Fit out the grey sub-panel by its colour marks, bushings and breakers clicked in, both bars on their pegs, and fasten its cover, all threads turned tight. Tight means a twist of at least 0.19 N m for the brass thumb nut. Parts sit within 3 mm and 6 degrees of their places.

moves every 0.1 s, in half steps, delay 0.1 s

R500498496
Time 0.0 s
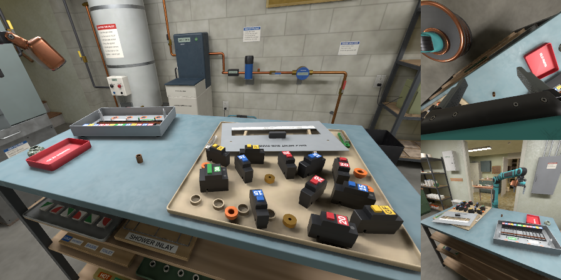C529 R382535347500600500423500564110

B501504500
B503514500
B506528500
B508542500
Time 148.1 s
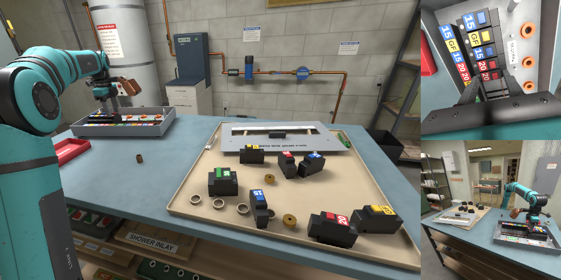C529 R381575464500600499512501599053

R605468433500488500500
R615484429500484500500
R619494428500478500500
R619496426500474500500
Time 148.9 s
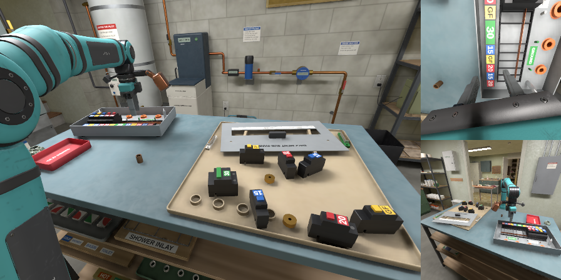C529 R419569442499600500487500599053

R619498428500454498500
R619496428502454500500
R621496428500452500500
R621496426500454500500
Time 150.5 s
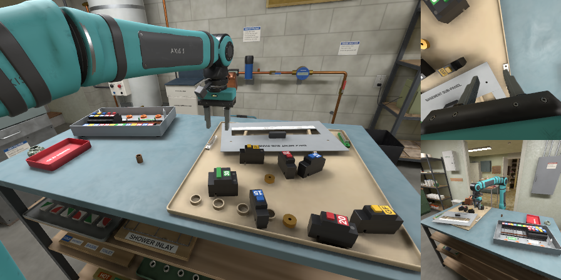C529 R505569392499600500405499530053

R607512435500480498500
R586518447500484498500
R559522463500490498500
R531520482498494498500
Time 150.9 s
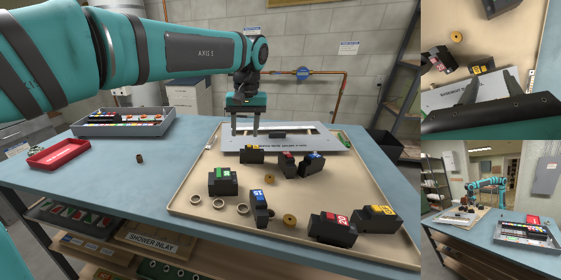C529 R524571380499600500401499516053

R511512491
hold
R498498500500500500500
hold
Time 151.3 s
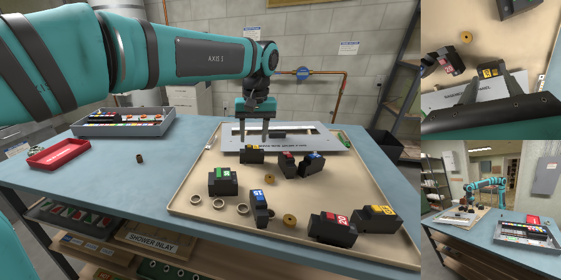C529 R528574378500600499401500513053

hold
R498518498
R498538496500498500500
R500548496
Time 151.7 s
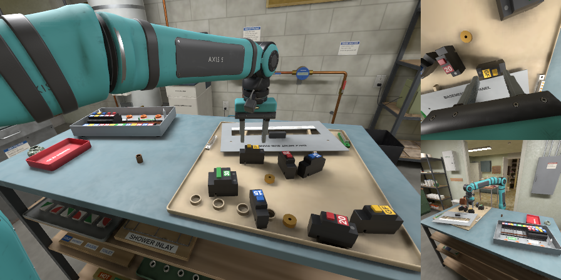C529 R528575378500600500401500513053

R500542498
R498524498
hold
R498500498
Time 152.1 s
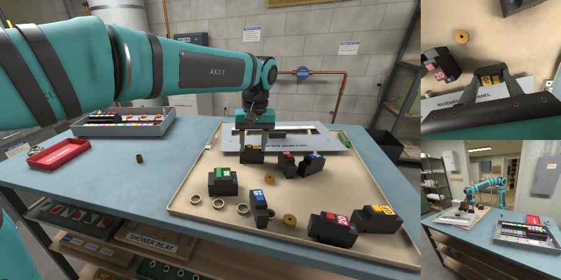C529 R528583378500600499401500512053

R500498498502500500460
R500498500500500500460
R498498500500500500460
R500498500500500500490
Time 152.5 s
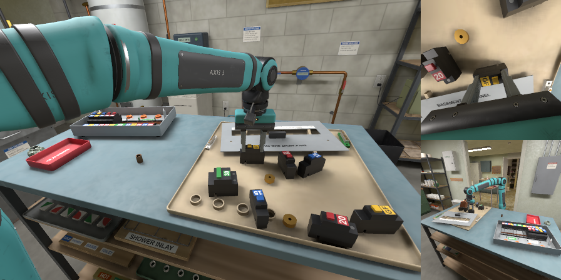C529 R528583378500600500401500512044

R498498498502500500490
R498498498502500500490
hold
hold
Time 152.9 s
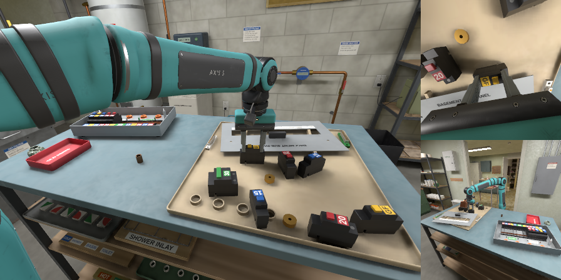C529 R528583378500600500401500512044

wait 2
R500498500500500500500
R500494500
R500476498
R498450498
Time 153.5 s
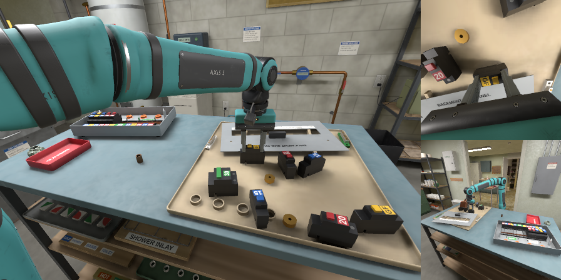C529 R528583378500600500401500512044

R496412498
R492390503
R469388517500502500500
R443408535500506500500
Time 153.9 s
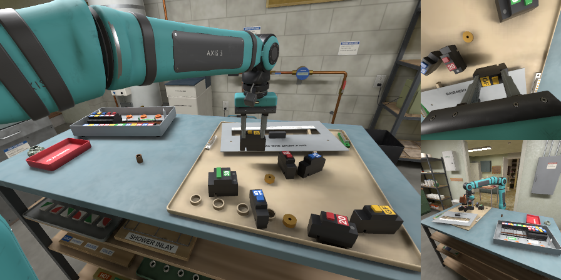C529 R528568378500600500401500512044

R412440553500510500500
R395466563500514500500
R385484567500520500500
R383492570500526500500
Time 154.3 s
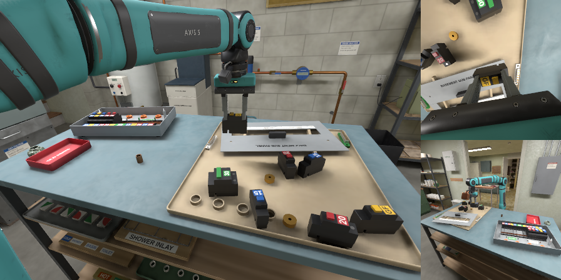C529 R512558388500600500402500519044

R383496570500532500500
R383498570500536502500
R383498570502540502500
R383498570502544502500
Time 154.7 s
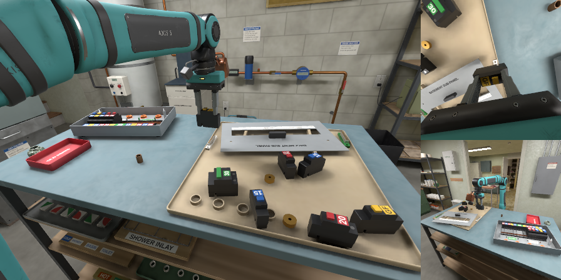C529 R492557400500600499407501538044

R383498570502546500500
R383498570500546500500
R383498570500546500500
R385498569500546502500
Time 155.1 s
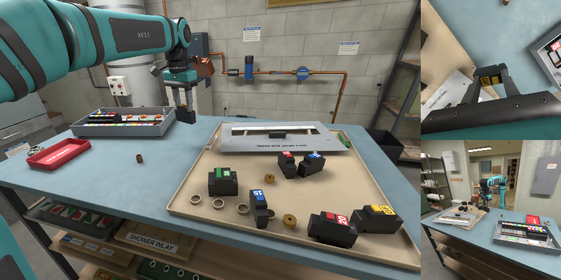C529 R471557413501600499422501562044

R385498567502546502500
R385498567502546502500
R385498567500546500500
R385498569500546500500
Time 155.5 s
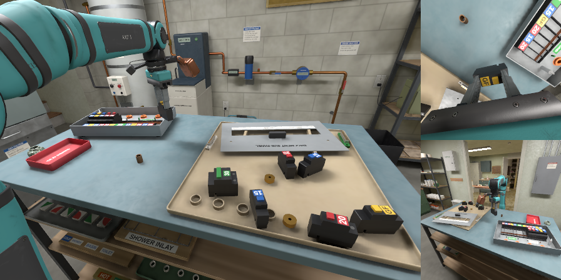C529 R450557425500600500443500582044

R385498569500546502500
R385496567500546502500
R385496567500546502500
R385496567500546500500
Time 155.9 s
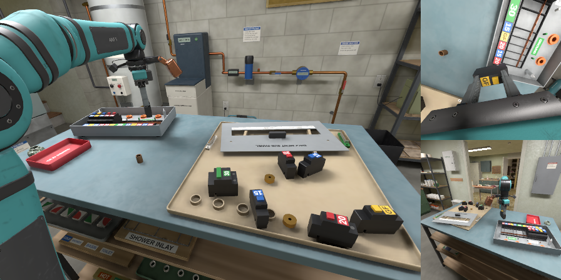C529 R429557438500600499468501595044

R385498567500544500500
R385498567500540500500
R385500567500534502500
R387504567502530502500
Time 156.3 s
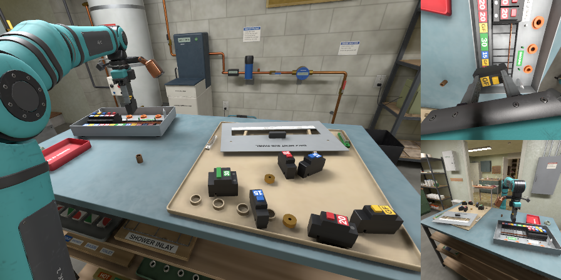C529 R409557450501600499495501600044

R395510563502524502500
R406518556500520502500
R433524539500514502500
R460526521
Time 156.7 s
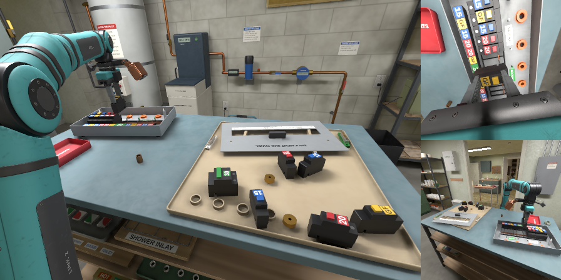C529 R390560462500600500510500600044

R482516505502504500500
hold
hold
R502496498
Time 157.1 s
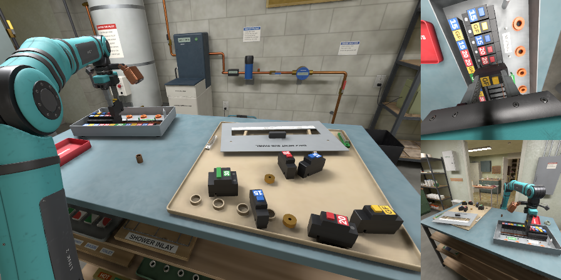C529 R386563464500600500513500599044

hold
hold
hold
R502510496
R502526496
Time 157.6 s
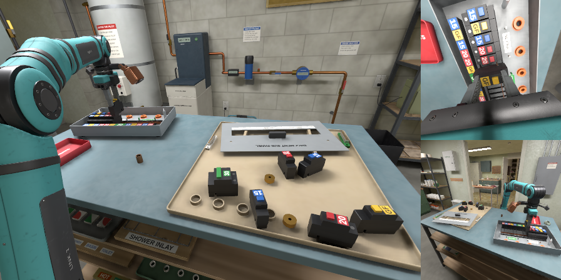C529 R386563464500600500513500599044

R502550496
R500562498
R500560498
R498546498
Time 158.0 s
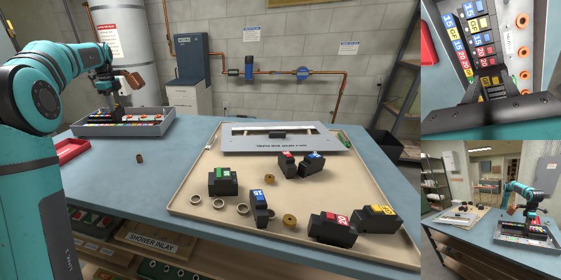C529 R387571464500600500513500599044

R500532496500500500500
R500528496
R500530498
R500534498
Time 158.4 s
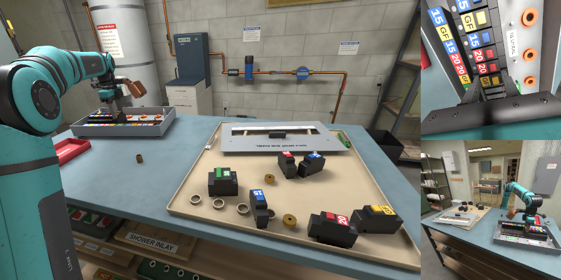C529 R387579464500600500513500599044

R500536498
R500544496
R500546498
R500544498
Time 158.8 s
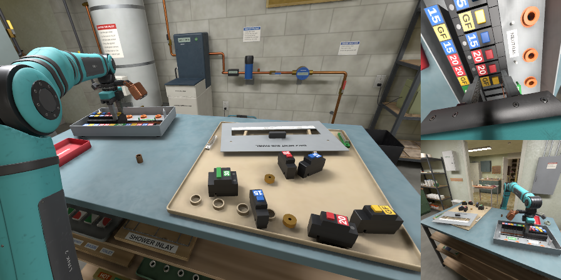C529 R387580464500600500513500599044

R500530498
R500514498
R500502496
R500494496
R500492496
R500490496
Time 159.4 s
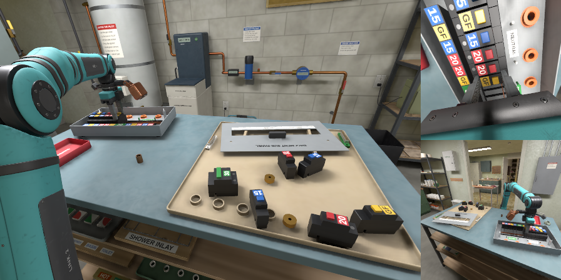C529 R387580464500600500513500599044

hold
hold
R500492496500500500510
R500492496500500500509
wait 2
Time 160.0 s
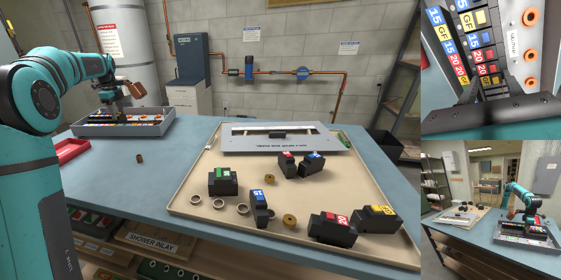C529 R386579464500600500513500599053

R502486498
R502464496
R515448483500498500500
R537442461500496500500
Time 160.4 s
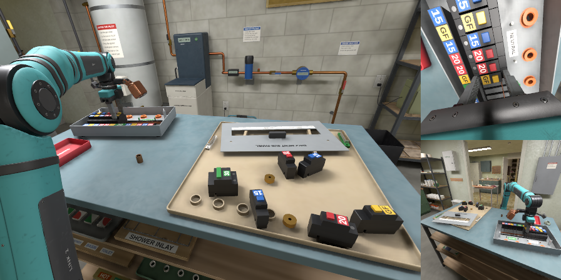C529 R387578464500600500513500599053

R563454435500492500500
R582468415500486500500
R591482404500478500500
R593492402500472500500
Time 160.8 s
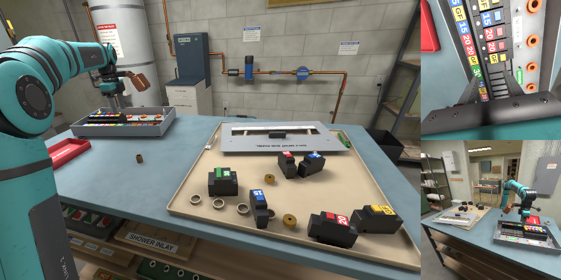C529 R396570454500600500508500600053

R595496402500466500500
R593498402500460498500
R595496402500456498500
R593496402500456498500
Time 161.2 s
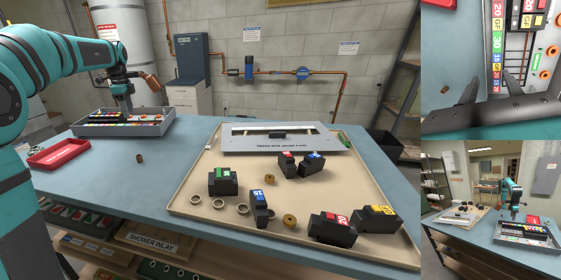C529 R413569438499600500488500599053

R595496402500456500500
R593498402500456500500
R593496402500454500500
R593496402500454498500
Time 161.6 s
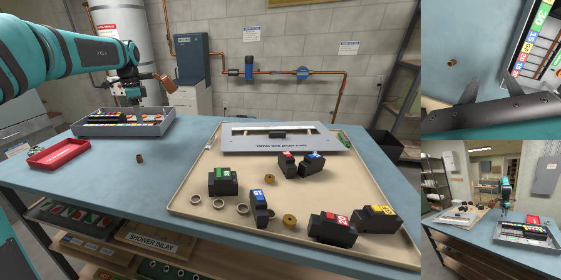C529 R429569421499600500461500592053

R595496402500456498500
R595498402500456498500
R595498404500456500500
R593496404500454500500
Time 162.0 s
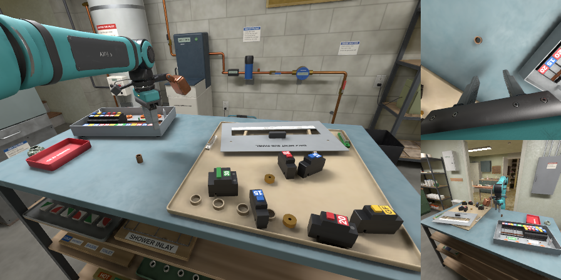C529 R446569404499600500437500578053

R593496402500454498500
R593498402500454498500
R593498402500456498500
R593498404500456500500
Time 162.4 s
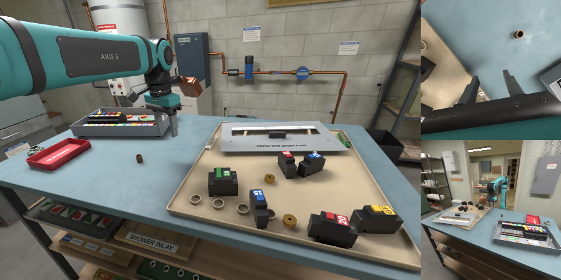C529 R463569387499600500418500557053

R593496404500456498500
R595498402500454498500
R595498404500456498500
R595502404500460500500
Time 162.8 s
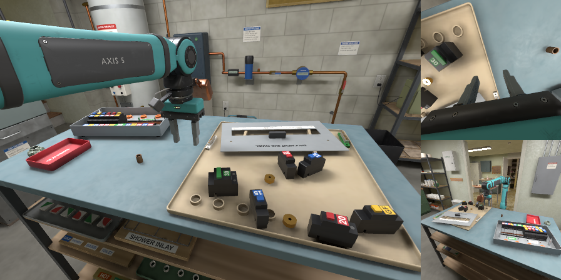C529 R480569370499600500405500532053

R589506409500466498500
R583512413500474498500
R567518430500480498500
R546522452498486498500
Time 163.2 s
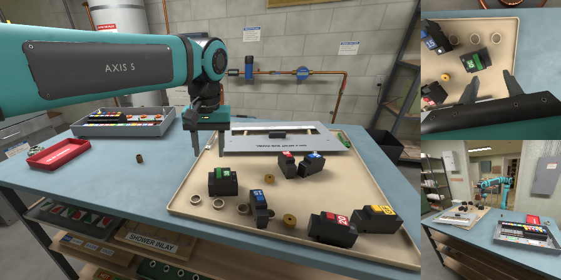C529 R496570354499600501400499510053

R524520476498492498500
R509510489
hold
hold
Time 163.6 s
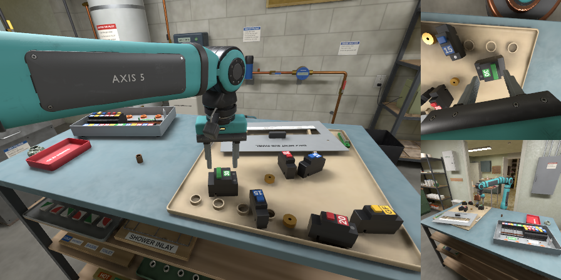C529 R502574347500600500400500503053

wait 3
R498498500
hold
R498500500
R498500500
hold
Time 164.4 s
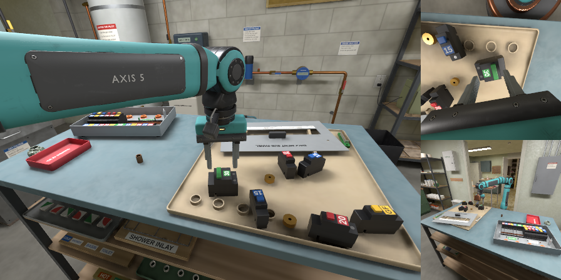C529 R502574348500600500400500503053

hold
hold
R498518498
R498536498
R498548496
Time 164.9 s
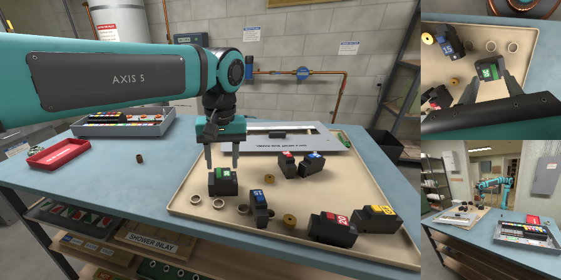C529 R502575348500600500400500503053

R500540498
R500524498
hold
R498500498
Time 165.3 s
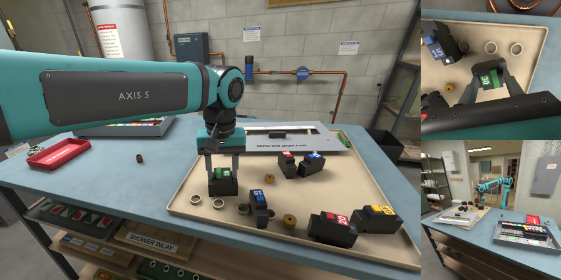C529 R502582348500600500400500503053

R498498498500500500460
R498498498500500500460
R498498498500500500460
R498498498500500500490
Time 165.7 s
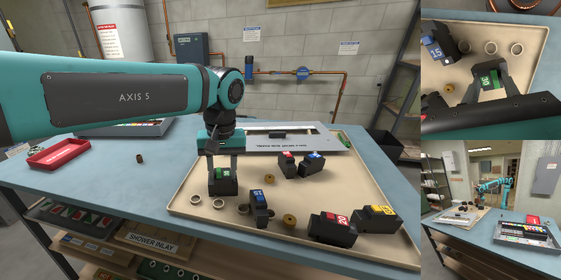C529 R502583348500600500400500503044

R498498498500500500490
R498498498500500500490
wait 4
R500476500
R498450500
R498410500
R492386505
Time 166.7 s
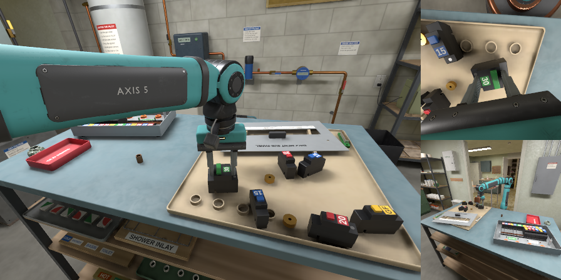C529 R502578348500600500400500503044

R476386524500502500500
R452406550500508500500
R430440576500516500500
R415466591500524500500
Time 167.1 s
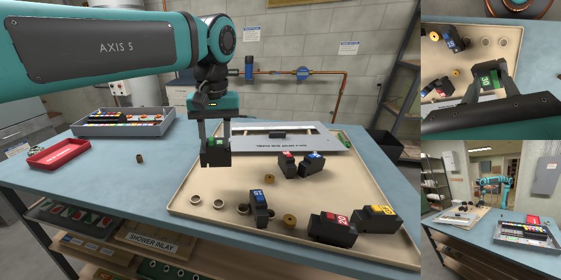C529 R497560353500600499400500506044

R408486600502532502500
R406496602502538502500
R406498602502544502500
R404500602500546500500
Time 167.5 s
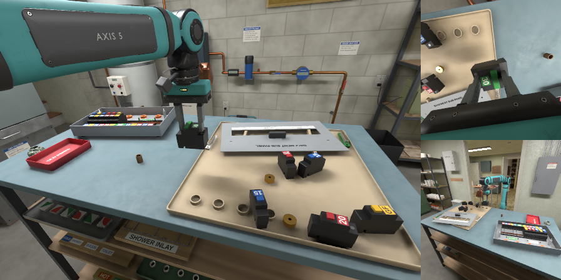C529 R481557371500600500403500526044

R404500602500546500500
R404500602500546500500
R406498600502548502500
R406498600502548502500
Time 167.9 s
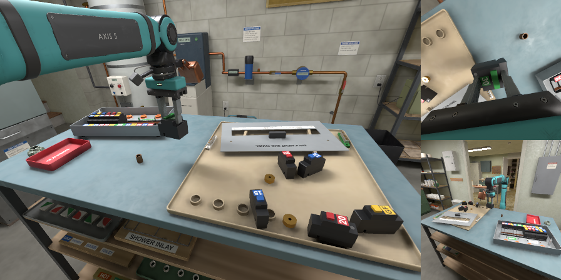C529 R464557389500600499415501552044

R406500600502548502500
R406500602500546500500
R406500602500548500500
R406500602500548500500
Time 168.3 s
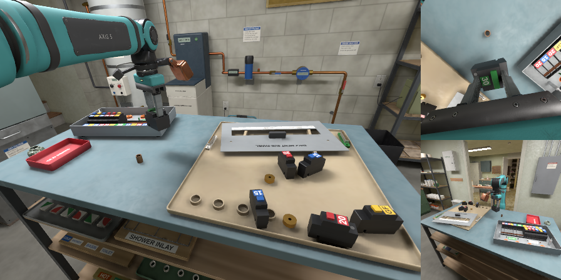C529 R448557407500600500433500574044

R406498602500548502500
R408498600500546502500
R408498600500546502500
R408498600502546500500
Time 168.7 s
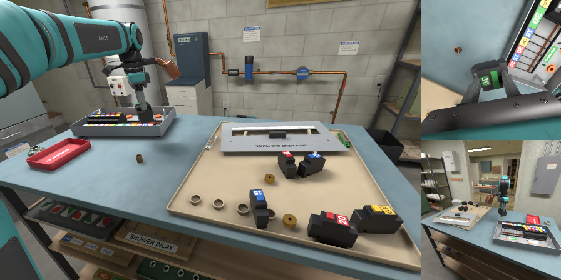C529 R431557425500600499458501591044

R406498600502546500500
R408498600500546500500
R407500598500546502500
R409504598500544502500
